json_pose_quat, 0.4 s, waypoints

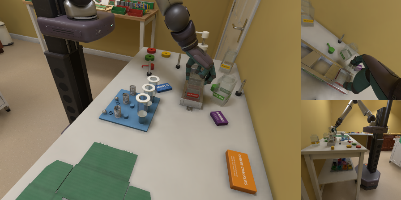R 622 -127 965, -1 2 -100, 100 1 -1, 51, tips 15 14 125, 23 79 125, 6 80 125, -10 43 56, -22 42 51. Base. Camera 582 -708 1289, -18 76 -63, 96 28 7
{"arm": {"position": [0.622, -0.127, 0.965], "rotation": [0.009, -0.702, -0.712, -0.003], "gripper": 0.051, "thumb": [0.015, 0.014, 0.125], "index": [0.023, 0.079, 0.125], "middle": [0.006, 0.080, 0.125], "ring": [-0.010, 0.043, 0.056], "little": [-0.022, 0.042, 0.051]}, "base": [0.000, 0.000, 0.000]}

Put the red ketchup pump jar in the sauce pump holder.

{"arm": {"position": [0.617, -0.127, 0.949], "rotation": [0.012, -0.702, -0.712, 0.000], "gripper": 0.036, "thumb": [0.020, 0.068, 0.101], "index": [0.021, 0.049, 0.117], "middle": [0.005, 0.051, 0.115]}}
